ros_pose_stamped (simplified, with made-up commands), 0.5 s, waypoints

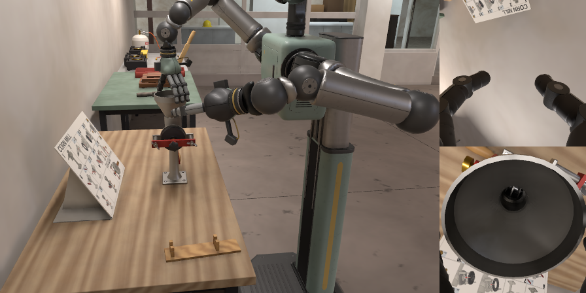R 489 -112 352, -1 -1 -100, -51 86 0, 126, tips 0 -85 140, 23 83 141, 0 83 141, -23 83 142. L 450 421 440, 72 -63 -29, 68 72 12, 46, tips 0 32 145, 23 -103 129, 0 -31 146, -23 -103 129. Base. Camera 485 1337 696, -12 -93 -36, -99 13 1
right_pose: {position: {x: 0.4886, y: -0.1117, z: 0.3516}, orientation: {x: 0.264, y: -0.964, z: 0.003, w: 0.008}}
right_gripper: {position: 0.1261}
right_thumb: {thumb_x: 0.0000, thumb_y: -0.0850, thumb_z: 0.1398}
right_index: {index_x: 0.0230, index_y: 0.0827, index_z: 0.1414}
right_middle: {middle_x: 0.0000, middle_y: 0.0833, middle_z: 0.1412}
right_ring: {ring_x: -0.0230, ring_y: 0.0828, ring_z: 0.1415}
left_pose: {position: {x: 0.4503, y: 0.4213, z: 0.4398}, orientation: {x: 0.328, y: 0.733, z: -0.173, w: 0.570}}
left_gripper: {position: 0.0459}
left_thumb: {thumb_x: 0.0000, thumb_y: 0.0325, thumb_z: 0.1447}
left_index: {index_x: 0.0230, index_y: -0.1029, index_z: 0.1286}
left_middle: {middle_x: 0.0000, middle_y: -0.0311, middle_z: 0.1465}
left_ring: {ring_x: -0.0230, ring_y: -0.1029, ring_z: 0.1288}
base: {forward: 0.0000, left: 0.0000, turn_left: 0.000}

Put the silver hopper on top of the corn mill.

right_pose: {position: {x: 0.4860, y: -0.1165, z: 0.3931}, orientation: {x: 0.264, y: -0.964, z: 0.003, w: 0.008}}
right_gripper: {position: 0.1256}
right_thumb: {thumb_x: 0.0000, thumb_y: -0.0848, thumb_z: 0.1399}
right_index: {index_x: 0.0230, index_y: 0.0829, index_z: 0.1417}
right_middle: {middle_x: 0.0000, middle_y: 0.0833, middle_z: 0.1413}
right_ring: {ring_x: -0.0230, ring_y: 0.0829, ring_z: 0.1414}
left_pose: {position: {x: 0.4502, y: 0.4212, z: 0.4398}, orientation: {x: 0.328, y: 0.733, z: -0.173, w: 0.570}}
left_gripper: {position: 0.0461}
left_thumb: {thumb_x: 0.0000, thumb_y: 0.0322, thumb_z: 0.1447}
left_index: {index_x: 0.0230, index_y: -0.1030, index_z: 0.1286}
left_middle: {middle_x: 0.0000, middle_y: -0.0312, middle_z: 0.1464}
left_ring: {ring_x: -0.0230, ring_y: -0.1026, ring_z: 0.1290}
base: {forward: 0.0001, left: 0.0002, turn_left: 0.000}
